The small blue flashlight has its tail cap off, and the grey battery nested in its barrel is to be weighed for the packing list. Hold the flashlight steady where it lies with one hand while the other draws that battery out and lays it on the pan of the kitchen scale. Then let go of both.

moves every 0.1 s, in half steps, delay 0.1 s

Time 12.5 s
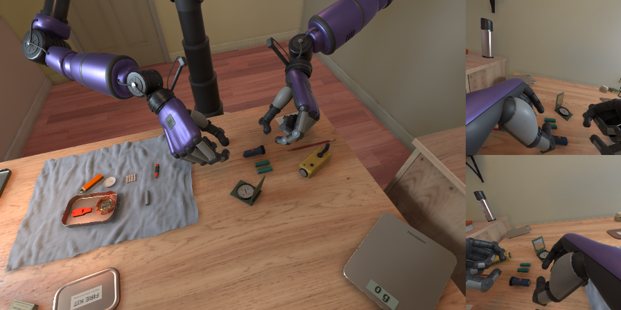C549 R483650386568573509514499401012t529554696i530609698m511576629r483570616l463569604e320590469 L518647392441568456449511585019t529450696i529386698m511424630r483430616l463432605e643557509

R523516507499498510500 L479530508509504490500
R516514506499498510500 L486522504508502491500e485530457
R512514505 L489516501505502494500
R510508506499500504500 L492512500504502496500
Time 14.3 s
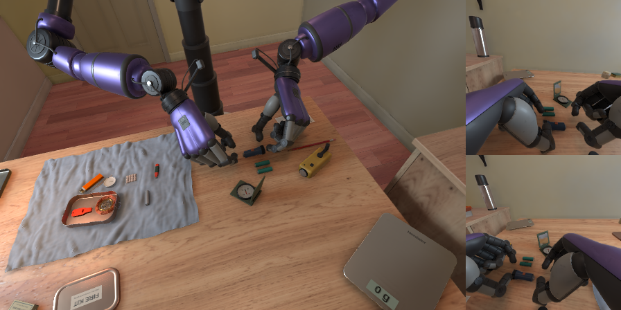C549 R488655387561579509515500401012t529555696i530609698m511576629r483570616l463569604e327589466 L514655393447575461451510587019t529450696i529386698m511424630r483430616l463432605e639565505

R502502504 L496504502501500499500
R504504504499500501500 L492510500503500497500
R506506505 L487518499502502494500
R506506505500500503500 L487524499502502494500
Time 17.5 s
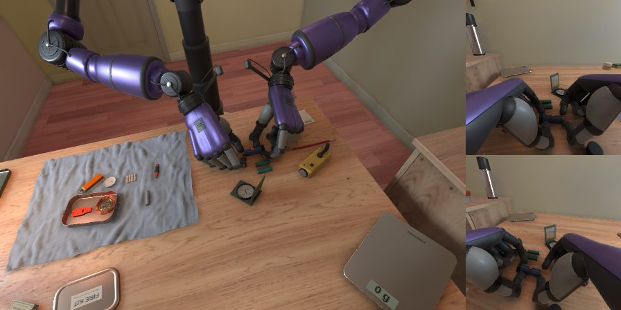C549 R495665389552585508516500401012t529555696i530609698m511576629r483570616l463569604e338590464 L510663393451580464452510587012t530445695i530392698m511422610r483427598l462427589e634574504

Ri499500500 Li501506498
R500502503
Rt500503500i500496500
R500502506t500505500 Lt501494499
R499500510i500495500 Li501506498
Ri500495500
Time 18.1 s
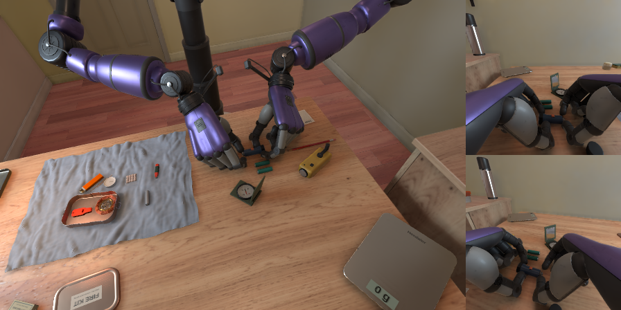C549 R495665390552585508516500401007t529558696i530606698m511576629r483570616l463569604e338590464 L510664393451580464452510587012t530445695i530392698m511421610r482425598l461427589e634574504

R502500507t500502500i501495500 Li501507498
Rt500502500i501495500
Rt500502500i501495500 Lt501493498
R502500504t500498500i500495500 Li501507497
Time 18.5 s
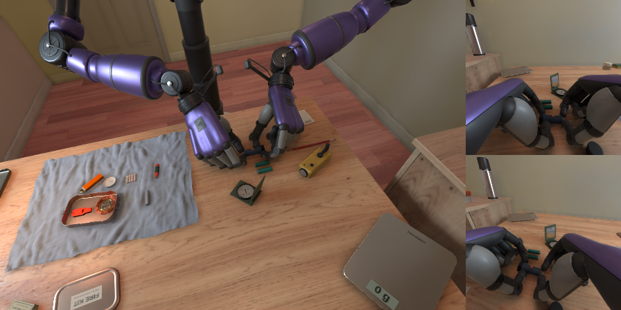C549 R495665390552585508515500401002t529561696i531601698m511576629r483570616l463569604e338591464 L510663393451580464452510587012t530445695i530392698m511421610r482425598l461427589e634574504

Rt500499500i500499500
Rt500501499i500498498m500500499r500500498l500500499
Rt500503499i500497498m500500495r500500495l500500496
Rm500499494r500500495l501500495
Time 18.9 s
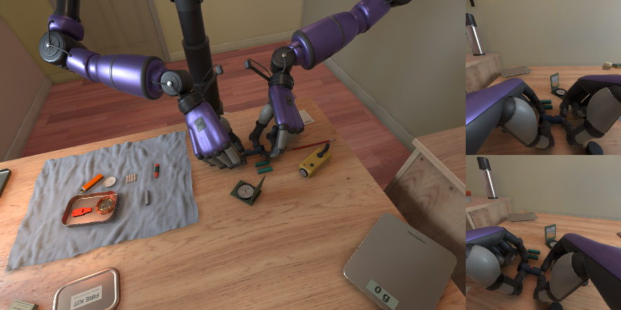C549 R495665390552585508515500401001t529561695i531600698m511576629r483570615l463569604e338591464 L510663393451580464452510587012t530445695i530392698m511421610r482425598l461427589e634574504

Rt500504499i500497499m500500494r500500495l501501496
Rm500500495r500501495l501501496
Rm500501495r500501495l500501496
R500500503i500497499m500500495r500501495l501501496 Lt500495499i500505498
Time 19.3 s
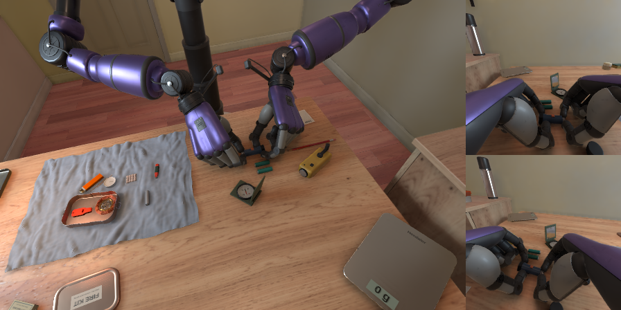C549 R495665391552585508515500401000t529562695i531599697m511576621r483571608l463570598e338591464 L510663393451580464452510587012t530445695i530392698m511421610r482425598l461427589e634574504

R499498501t500502500i500498500m500501495r499501496l500501496 Lt500496499i500504498
R497498503501500501500m500501497r499502497 Lm500500501
R497498503t500503499i500497499r499502498
R499498501503500503500m500500499
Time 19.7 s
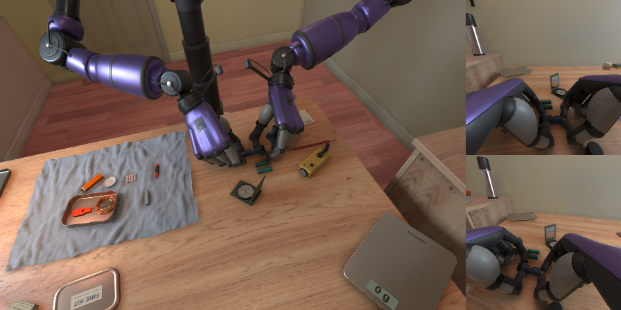C549 R494665390552585509515501401000t530562696i531599698m511577616r483572603l462571594e338590464 L510663393451580464452510587012t530445695i530392698m511421610r482425598l461427589e634574504

R494496500506500508500i501497498m500500498r500502498l501501499
R489494498512500513500t500503499i501496498m500501497r500502497l501501498
R481492494517500517500t500504499m500501497r500502497l500501497
R474490493517500520500m500501497r499502497l500501497
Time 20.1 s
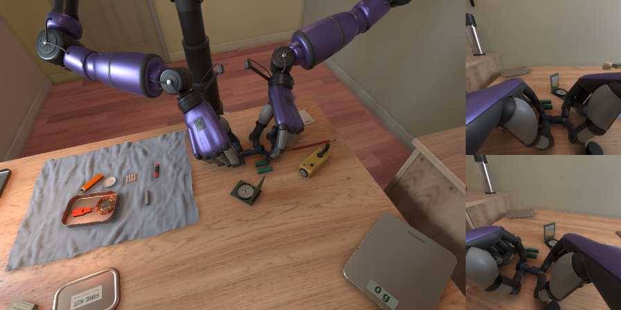C549 R492664390547587514514508401000t529562695i531598697m512578613r483574601l462572592e340584459 L510663393451580464452510587012t530445695i530392698m511421611r482425598l461427589e634574504

R461486492509500516500t500505498i500496498r499501497e499450465 Lt501496499i501505498m500500499
R454482494502498510500m500501498
R457476494497498500500t501506498i501494498 Lt501495499i501506498
R467468498497498489500r500501499
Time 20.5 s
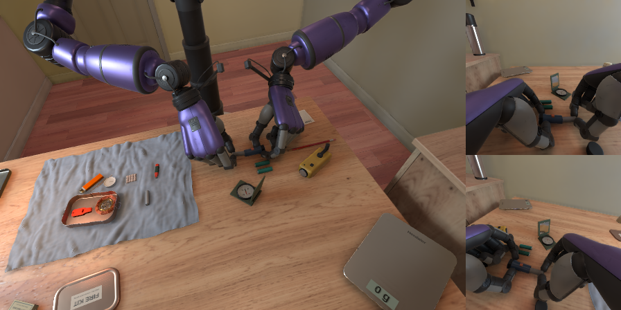C549 R483662389539590518513514402000t529563695i531598697m512579610r482575598l461573589e335578455 L510663393451580464452510587012t530445695i530392698m511421610r482425598l461427589e634574504

R482470500498498485500
R490478502499498486500
R497490503
hold
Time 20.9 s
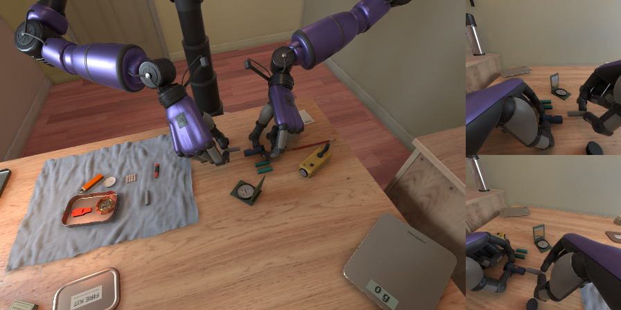C549 R480656388547586517515511402000t529563695i531598698m512579610r482575598l461573589e327580458 L510663393451580464452510587012t530445696i530392698m511421610r482425598l461427589e634574504

hold
R500498503 Lt500494498
R502496504 Li501506498
R505492512499502499500
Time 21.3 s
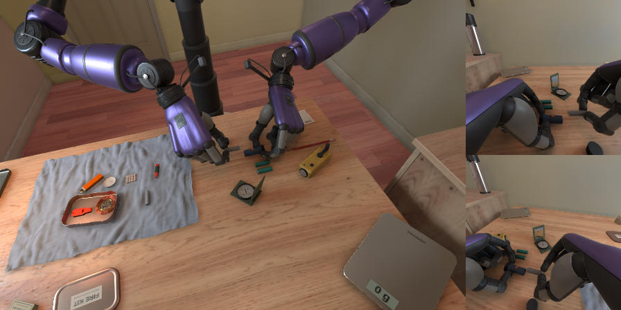C549 R480656388548586517515511402000t529563695i531598698m512579610r482575598l461573589e327580458 L510663393451580464452510587012t530445695i530392698m511421610r482425598l461427589e634574504

R511490526497506500500
R520488547497514500500e512524513
R529488566496518502500e521536521
R538492587493522502500e536554535
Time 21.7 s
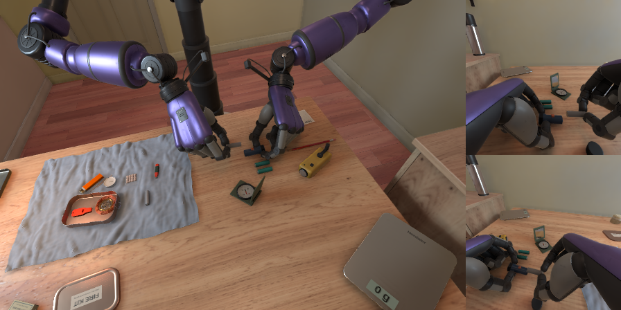C549 R483653394550586512507509401000t529563695i531598698m512579610r482575598l461573589e329586462 L510663393451580464452510587012t530445695i530392698m511421610r482425598l461427589e634574504

R545500599493526502500e551564542
R549514605494528500500e564570549
R550524603494528500500e571568553
R545532594495524503500e571558550
